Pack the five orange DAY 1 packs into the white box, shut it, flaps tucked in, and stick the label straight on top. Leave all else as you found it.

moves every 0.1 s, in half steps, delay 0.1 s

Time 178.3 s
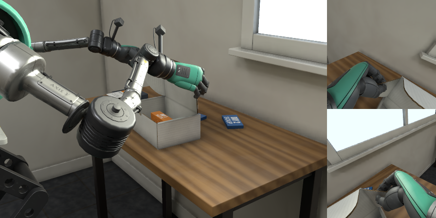C520 R525582527527562574594500466003t516536623i521552625m504556626r487559622l469553609e473571417 L487581590577562485481500402000t515461625i521448625m504446625r488444621l472449609e361561590

R462502529504538499500t500505498i499493497m500495498r501499500e488526578 L507502456499460496500
R464504530507538498500t500504499e485524580 L508504452501462492500
R462506529510534495500i499492497 L504506453502464488500
R457516519514526490500m500495498r500499500 L492516455501472484500t499492497m500500501r500499500e531528471
R454526505515518486500m500497499 L479524457503482480500
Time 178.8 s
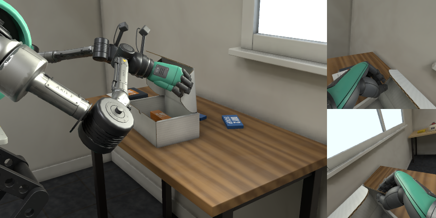C520 R517582532552556565578500437000t516539622i521553625m504553625r488558621l471552609e469578435 L488582581582556513515501401000t518462625i521444626m504448623r488445621l472449609e374569583

R452536492518510485500m500499500 L470534460504492476500t497492496
R455544484519504483500t500506498r500499500e467538474 L463544466504498476500e461542484
R460552482517500483500e458544468 L464550470504500476500e449552476
R465558484516500484500e449546470 L468556476504502476500t497492498e449560465
R472560484513502488500e443546476 L472558482505500480500e451558458
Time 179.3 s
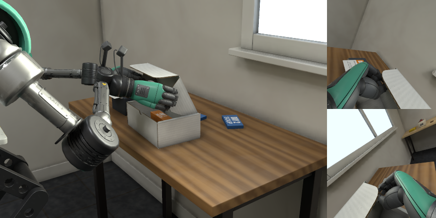C520 R506591529564536568573500431000t516537623i521553625m504553625r488557621l472552609e461587432 L479591574591536521523500403001t516462624i521444627m504448625r488444621l472449609e369578578

R478560484510502491500e441542482 L475558487503498486500e458550456
R488542492e459526490 L486538491e474530470
R496520499500500500500 L498516495501500496500
hold
Lt501492497m500501499l497499500
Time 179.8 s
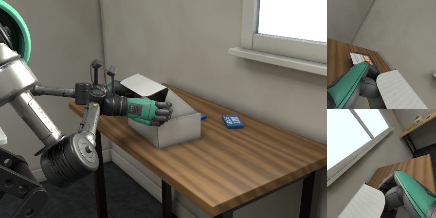C520 R502599526567527569571500430000t516537623i521552625m504553625r488557621l472552609e450595428 L475600572593527524524500403001t514462625i521444626m504448625r488444621l474450609e360588570

Rt500505498i499495499r500499500
Rt500502500i500498500m500499500r500499500
Rt500499500i500501500m500501500r500501500
Rt500499500i500501499m500502500r500502500l500502500 Li499511496l495499501
Rt500498500i500502500m500503500r500503500l500503500
Rt500497500i500502500m500503500r500504500l500504500
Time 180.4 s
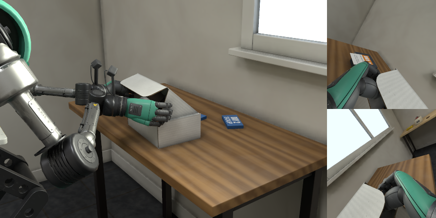C520 R502600526567527569572500430003t516536623i521554626m504554625r488557621l472553609e450595428 L475599572593527524524501403000t515462624i521444626m504448624r488444621l474450609e360588570

R502500501500500500500t500496500i500504500m500504500r500504500l500504500
Rt500498500i500504499
Rt500501500i500503499r500502500
Rt500501500i500505500m500504500l500506500 L501504498l494498501
Rt499500501m500504500l500507500
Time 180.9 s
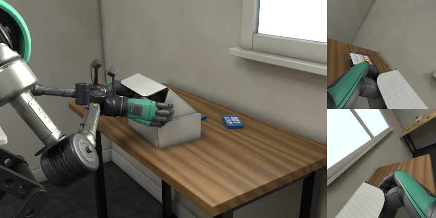C520 R502600526567527569572500430011t516533623i521558625m504558625r488562621l472558609e450595428 L475599572593527523524500403000t515462624i521445626m504448624r488444621l474450609e360588569

Rt499498501
R497500497 Li499512495
R481500487
R466500471 Li499511496
R469500449
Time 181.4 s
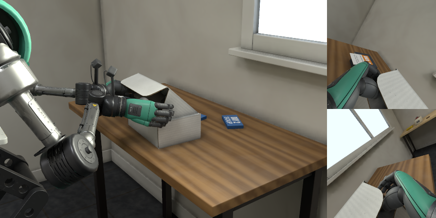C520 R501600525567528569572500430015t515532624i521562625m504562625r488562621l472564609e449595427 L475599572593527523524500403000t515462624i521445626m504448624r488444621l473450609e360588570

R484500431t500497500i500503500m500503500r500503500l500503501
R504498417497498501500t500491500i500508500m500508500r500509500l500509501
R516492412496494505500t500486500i500513500m500513500r500514500l500513500
R519482426492486512500t500483500i500517500m500515500r500513500l500516500
R518472447485478518500t500482500i500518500m500516500r500514501l500517499 Lm500499500l493498501
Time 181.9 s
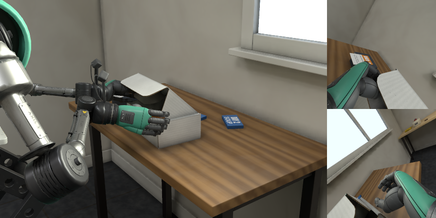C520 R498599507565530570573501432030t515524624i521569625m504570625r488570621l472572610e448592408 L475599572593527523524500403000t515462624i520445626m504448624r488444621l473450609e360588570

R514468479481474519500t500482500i500518500m500518500r500516501l500517498
R507468505481472519500t500484500i500515500m500516500r500517500l500514497
R505468521481472517500m500511500r500512499e537462492
R505468527481470517500
R505470534480470516500
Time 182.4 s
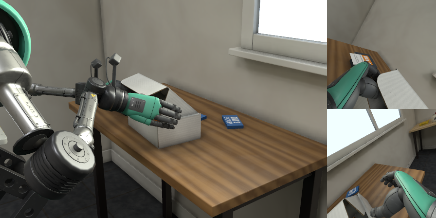C520 R500593502542550576586504450080t515499625i522595626m504594625r488594622l472596607e456579395 L475599572593527523524500403001t515462624i520445626m504447624r488444621l473449610e360588570

R505472535478470516500r500501500
R506474538478470514500
R505474540478470514500
R503474541476470513500
R503474541477470511500
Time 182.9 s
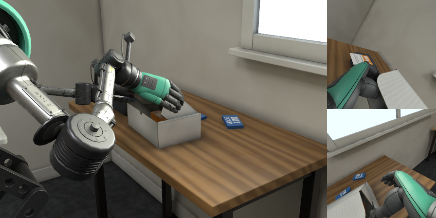C520 R500586512514568572596509473083t515498624i521596625m504596625r488596622l472596607e465574402 L475599572593527523524500403001t515462624i520445626m504447624r488444621l473449610e360588570

R503476541478470509500
R502478543476470509500
R501478545474470508500
R501478545475470506500
R499482546475472504500
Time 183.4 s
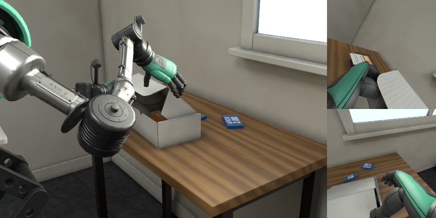C520 R500580522489583555599515498083t515498624i521596625m504596625r488596622l472596607e474569417 L475599572593527524524500403001t515462624i520445626m504447624r488444621l473449610e360588570

R496486547475472504500
R491488550475472504500
R489490551476472502500e515464573
R486496552475470500500
R484500552475470500500
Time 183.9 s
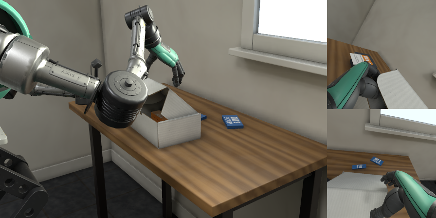C520 R497577534474592530596521519083t515498624i521596625m504596625r488596622l472596607e479562436 L475599572593527524524500403001t515462624i520445626m504447624r488444621l473449610e360588570

R482502551475472500500
R480504550475472498500
R480506552474472495500
R480508550477474494500 Lm500501500l492498500
R484516541480478495500
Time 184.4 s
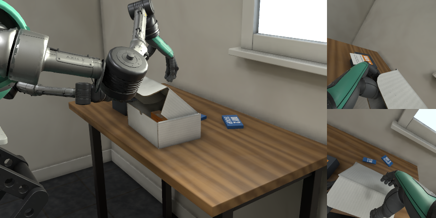C520 R493578547471596500588527539083t515498624i521596625m504596625r488596622l472596607e477553456 L475599572593527524524500403001t515462624i520445626m504447624r488444621l473449610e360588570

R488526528487484495500
R495536513494492498500
R499538504
R500526500500500500500
R500510500
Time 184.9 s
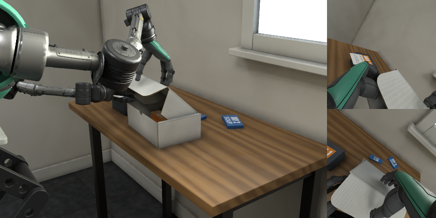C520 R490585553475596486584529546083t515498624i521596625m504596625r488596622l472596607e474552465 L475599572593527523524500403000t515462624i520445626m504448624r488444621l473449609e360588570

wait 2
Lt500496499i500506498l497499501
Lt500501500i500501500l499500500
Li500499500m500499500r500499500l500499500
Lt500502500i500498500m500498500r500498500l501499499
Lt500502500i500498500m500497500r500497500l501500499
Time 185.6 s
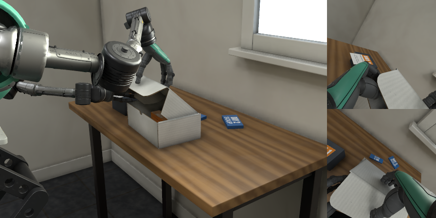C520 R490587553475596486584529546083t515498624i521596625m504596625r488596622l472596607e474553465 L475599572593527523524500403002t515463625i521443627m504448624r488444621l474449609e360588569

Lt500503500i500498499m500496500r500496500l499495500
Lt500505500i500493499m500492501r500494500l498490501
Lr500495501l495482501
Li500495499m500495501r500498501l496485500
Li500500499m500497500l497488500
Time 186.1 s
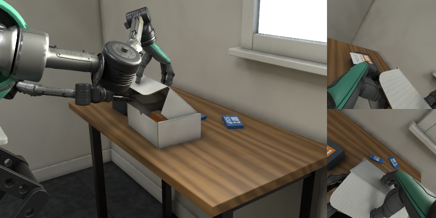C520 R490586553475596486584529546083t515498624i522596625m504596625r488596622l472596607e474552465 L475600572593527523524500403015t515468624i521436626m504439625r488438621l475441609e360588570

Ri499500500 Li500502500l498494500
Li500503500m500499500r499500500l499500500
L489500494l500505500
L471500486i500503500m500501500e470512488
R499502497501502496500t500501500i500499500r500498500l500499500 L452500492l500502501e447518482
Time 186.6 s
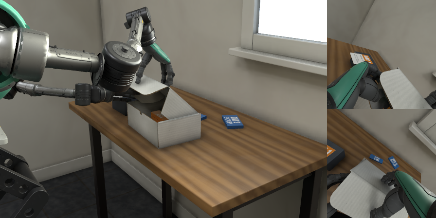C520 R490586553475596486584529546083t515498624i521596625m504596625r488596622l472596607e474552465 L474600572593527523524500403018t515469624i521436626m504436625r487438622l472431609e359588570

R498502495506502489500t500506501i500497501m500498500r500494500l500497501 L440498509i500503499l501502501e429514484
R498504493510502484500t500508501i500496501 L434498530500500500500t500504500i500497499m500496500r500495500l500497500e417506488
R498510495511502481500m500498500 L434500549501500503500e411498488
R497514497512500479500l500502499 L432502563504500508500i500495500e413482501
R496514499512500479500i500498500m500499500r500499500l500502499 L430502569509502516500
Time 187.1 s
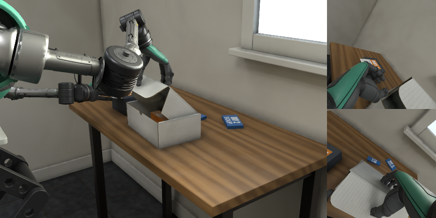C520 R490588552485599492587517546076t515503625i521593626m504594625r488591622l473590609e475555461 L459600576593528522523500403021t515472624i521436625m504434625r487434622l472432609e341591566

R497516497512500479500t500503500i500498500m500499500 L441504560513506524500
R497518497512500477500r500499500 L460506543516508527500
R497518497512500477500t500503500i500499500m500498500r500499500l499502499e503510478 L478508526520510528500
R497516497512500477500t500503500i500498500r500498500 L490510516522510529500
R499514497512500477500m500498500 L495510509522510527500
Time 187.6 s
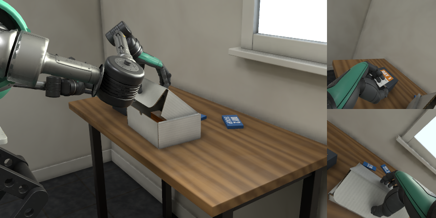C520 R490591552505600503588494547071t515505625i521591626m504593625r488590622l474588610e476559454 L446602589587544521516517403025t515473624i521433625m504433625r487433622l472431609e327579574

R498516499512500477500t500503500m500498500r500498500l499502499 L498512506523510525500
R498516499512502477500t500503500i500498500m500498500r500498500l499502499 L500512506526512524500
R499518497512502477500t500503500m500498500l499502499 L501512504528512522500e502486513
R495522496512500477500t500503500i500498500m500498500r500498500l499502499 L499510504529512521500e502486513
R491530495512500477500t500504500i500498500m500498500r500498500l499502499 L497512503529512519500
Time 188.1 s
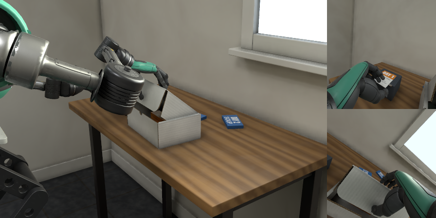C520 R490594552526596514585471545066t515508625i521588626m504590625r488587622l473585610e476562450 L445606591578557525499541409025t515473624i521433625m504433625r487433622l472431609e326575577

R488534492512500479500i500497500m500498500r500498500l499501499 L496512505531512515500
R486536493508500482500r500498500l499502499 L498512506531512513500
R489530494501500496500t500504500i500497500m500498500r500499500l499502499 L496514505532512511500
R495516496492502516500l499502498e501496504 L496514505535512510500
R497506497484500528500i500496500e506486508 L493516508535510508500
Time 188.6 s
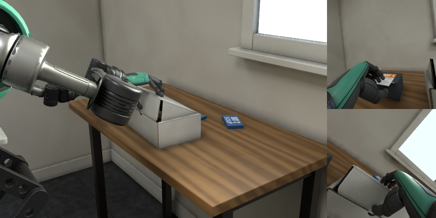C520 R487601550540589522579455542064t515509625i520588626m504589625r488586622l473583611e474568447 L444609593573559534483564425025t515473624i521433625m504433625r487433622l472431609e326573578

R498502499482500534500t500503500i500496500m500497500r500499500l500500498 L490514511535510504500
R498504499482500534500t500503500i500495500m500496500l500499499 L487514512534510501500
R496506499483500532500m500496500r500499500 L484514516536510500500
R492512497484500528500t500495499i500499499m500497500r500501500l500502501 L482514515532508499500
R492516497487500525500 L483512513526508498500
